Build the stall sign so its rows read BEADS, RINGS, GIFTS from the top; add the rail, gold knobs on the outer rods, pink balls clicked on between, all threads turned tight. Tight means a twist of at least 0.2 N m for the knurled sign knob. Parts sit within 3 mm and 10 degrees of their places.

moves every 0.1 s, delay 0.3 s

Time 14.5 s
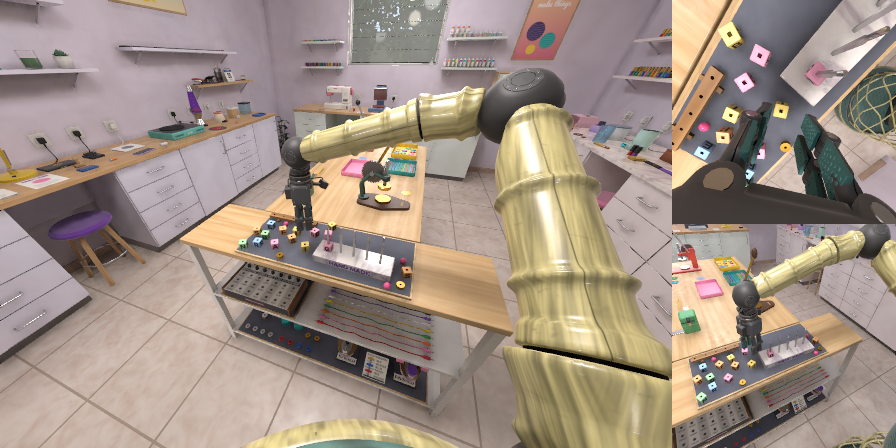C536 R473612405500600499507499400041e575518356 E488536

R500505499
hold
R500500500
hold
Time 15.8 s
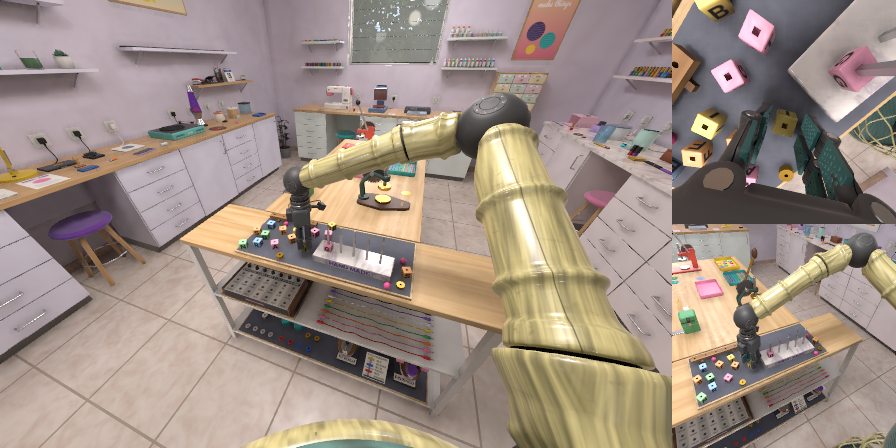C536 R471632406501600500512500401041e572527361 E488536

R500500500500500501460
R500500500
R500499500500500500500
hold
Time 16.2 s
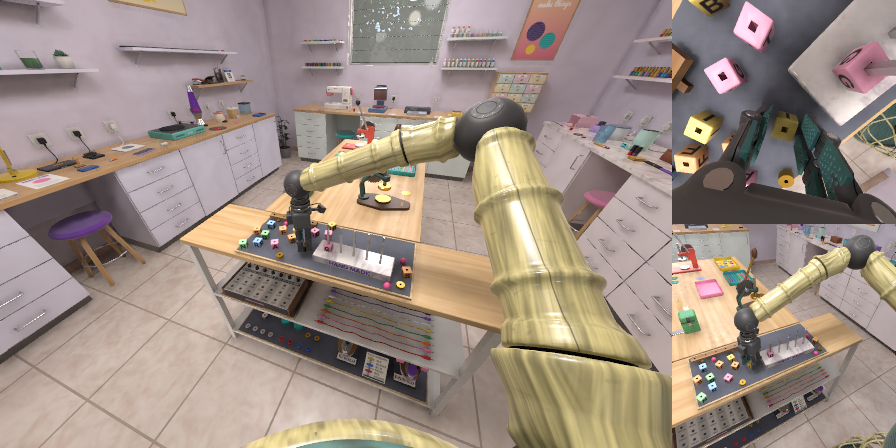C536 R471634406500600500512500401041e571528362 E488536

hold
hold
R500490499
R501478499500501500500
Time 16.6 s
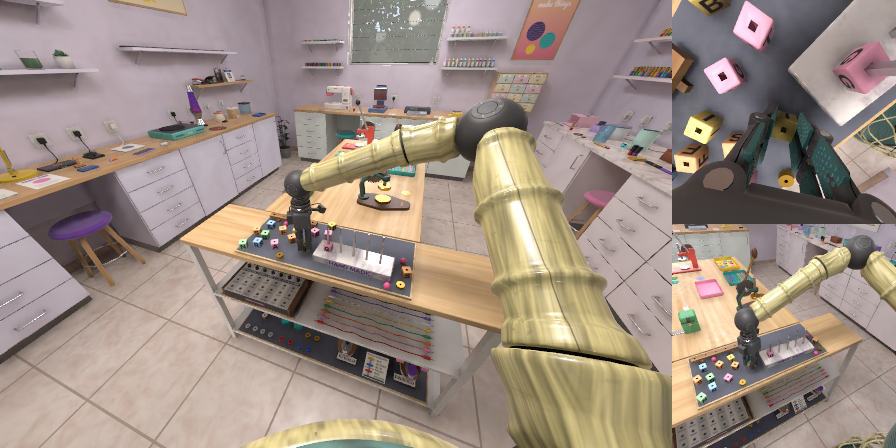C536 R471633406500600500513500401027e572528362 E488536

R503463499500503500500e507483491
R505455498500504500500e510480488
R509451497500506500500e512478486
R513451495500507499500e516477484
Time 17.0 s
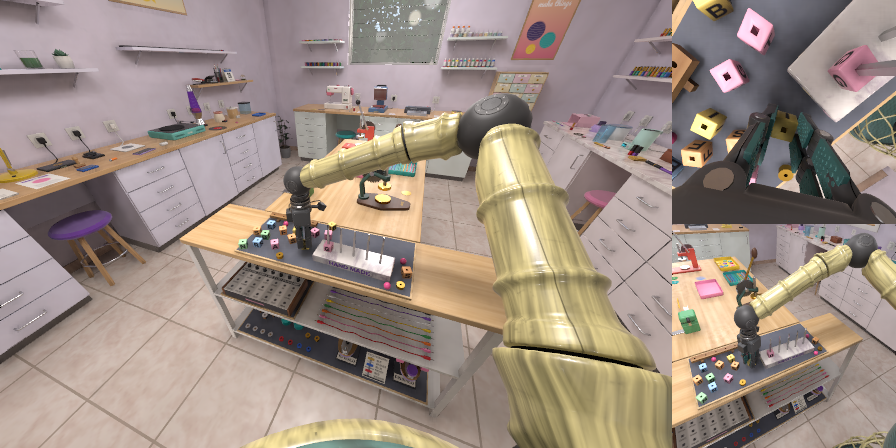C536 R471629405500600500512500401027e572525360 E488536

R520453492500509499500e522477481
R527458489499512500500
R535468487499515500500
R539476486500517500500
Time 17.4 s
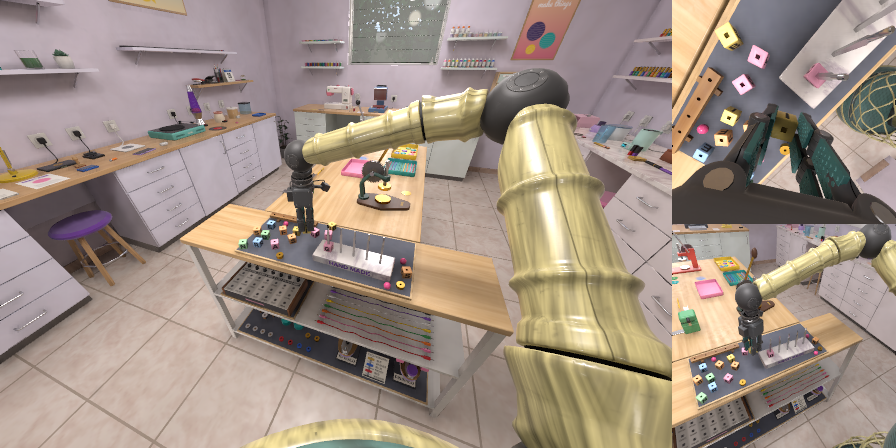C536 R475609404500600501504501400027e579516354 E488536

R538488485500517499500e534490479
R534497487499516499500
R523503492499512499500
R512504496499508499500
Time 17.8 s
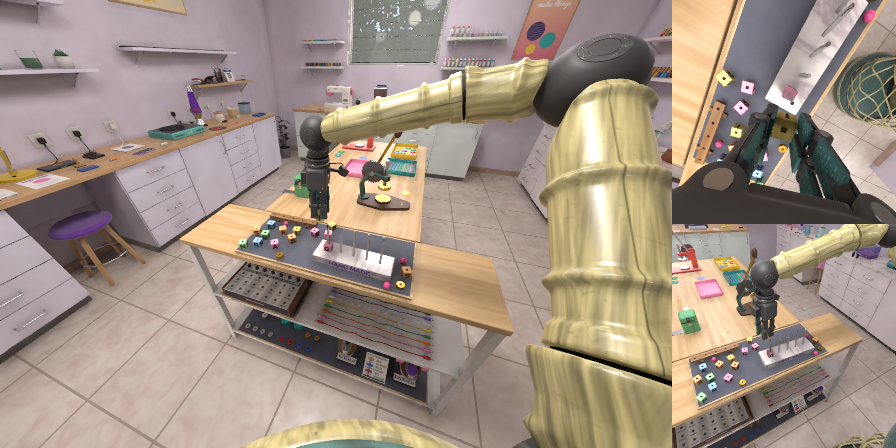C536 R489594399499600501482501402027e592507344 E488536

R504504498500504499500
R501504499
R500503500
hold
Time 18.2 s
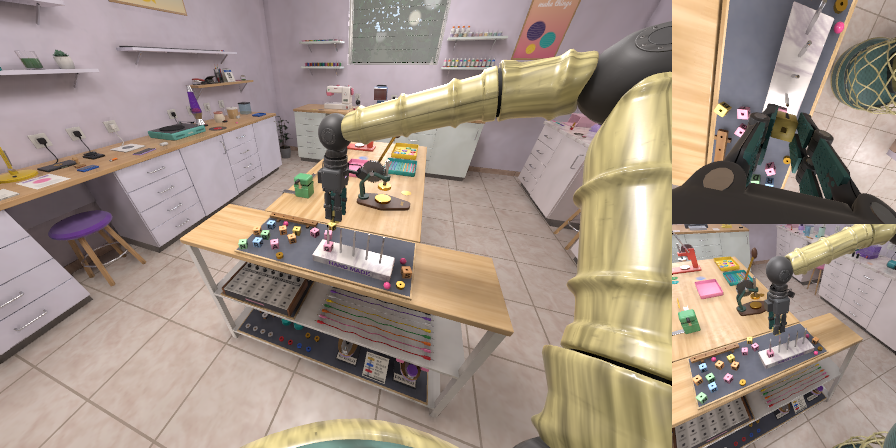C536 R500594395500600500464500407027e601505338 E488536

R499501500
hold
hold
hold
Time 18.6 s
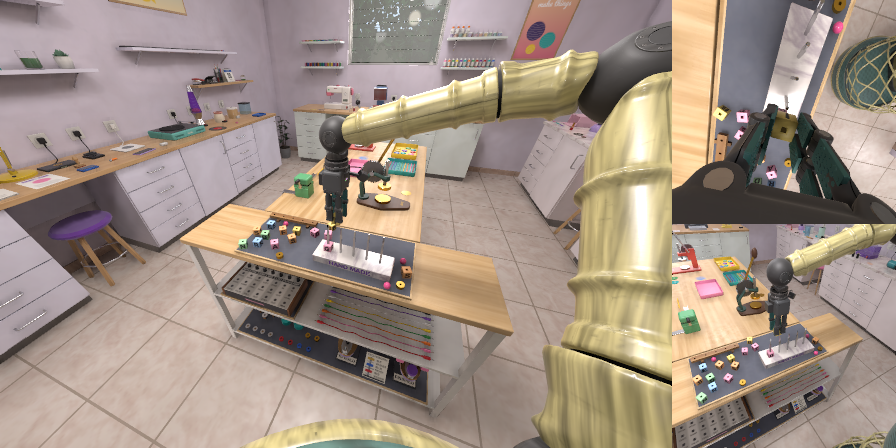C536 R500595395500600500463500407027e601505338 E488536

R505504497
R510509495
R509510496
R504510498
